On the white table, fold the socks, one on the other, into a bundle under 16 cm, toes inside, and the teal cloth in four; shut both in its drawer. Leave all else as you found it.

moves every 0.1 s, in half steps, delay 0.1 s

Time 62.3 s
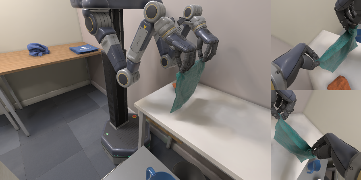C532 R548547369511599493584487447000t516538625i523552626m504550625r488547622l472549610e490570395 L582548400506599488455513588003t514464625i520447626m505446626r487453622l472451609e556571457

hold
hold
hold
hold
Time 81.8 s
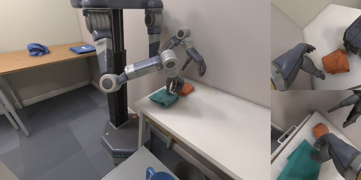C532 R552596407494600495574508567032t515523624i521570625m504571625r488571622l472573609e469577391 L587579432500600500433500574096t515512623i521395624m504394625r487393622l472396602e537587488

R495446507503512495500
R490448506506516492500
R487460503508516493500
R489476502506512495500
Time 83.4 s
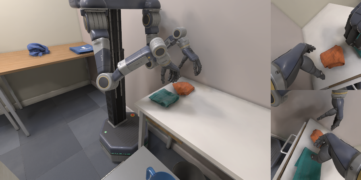C532 R541584418499600501583500556032t515523624i521570625m504571625r488571622l472573609e458578402 L578580442500600500433500574096t515512623i521395624m504394625r487393622l472396602e528587499

B442501499
B441500500
B444500500
B450500500
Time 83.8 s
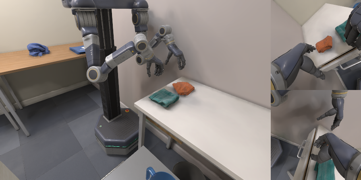C532 R525584436500600501583500556032t515523624i521570625m504571625r488571622l472573609e445578416 L562579460500600500433500574096t515512623i521395624m504394625r487393622l472396602e515587513

B459500499
B471500499
B485501500
hold
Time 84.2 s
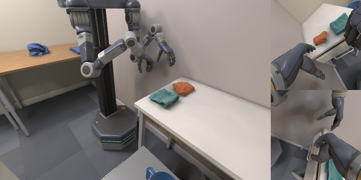C532 R513584449500600500583500555032t515523624i521570625m504571625r488571622l472573609e432577431 L551579472500600499433501574096t515512623i521395624m504394625r487393622l472396602e502587528

hold
R503502497
hold
hold
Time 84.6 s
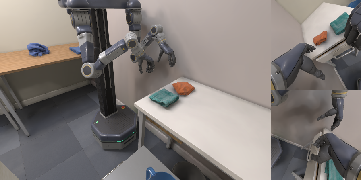C532 R515585447499600501583500555032t515523624i521570625m504571625r488571622l472573609e432577431 L552580471500600500433500574096t515512623i521395624m504394625r487393622l472396602e502587527

hold
hold
hold
hold
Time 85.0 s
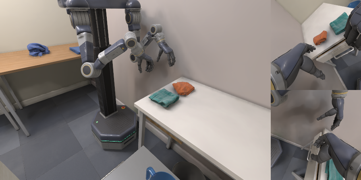C532 R514584448500600501583500556032t515523624i521570625m504571625r488571622l472573609e432577431 L552579471500600500433500574096t515512623i521395624m504394625r487393622l472396602e502587528

hold
R497502503500504497500
R497506503500512497500t500501500i500499500m500499500r500499500l500499500
R498514504500520494500
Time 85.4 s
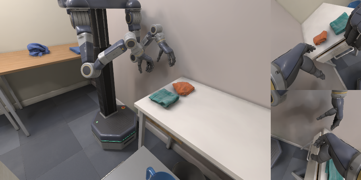C532 R514585448501600501585499553032t515523624i521570625m504571625r488571622l472573609e431578431 L552579471500600500433500574096t515512623i521395624m504394625r487393622l472396602e502587528

R500520503502526490500i500501500
R500522503501530489500t500501500i500499500m500499500
R500522506501532489500i500500501r500499500l501499500
R500522506502534487500t500505499i500497500m500498500
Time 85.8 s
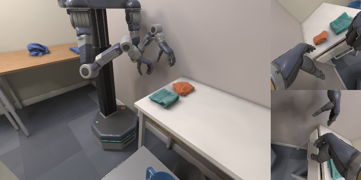C532 R515589448508600501593492535030t515524624i521570625m504570625r488570622l472572609e425583440 L552579471500600500433500574096t515512623i521395624m504394625r487393622l472396602e502587528

R498522504502534487500t500501500i500499500m500499500r500499500l500499500
R498524504501534489500i500499500
R501524504501534489500i500499500r500499500l500499500
R501524504501532489500
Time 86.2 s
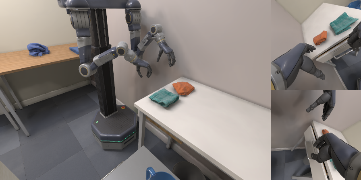C532 R515595449517599500598483509027t515526624i521568626m504568625r488569622l472571609e417587457 L552579471500600500433500574096t515512623i521395624m504394625r487393622l472396602e502587528

R502526506501532489500
R505530506500532487500
R507534505497532487500
R511536504494534487500
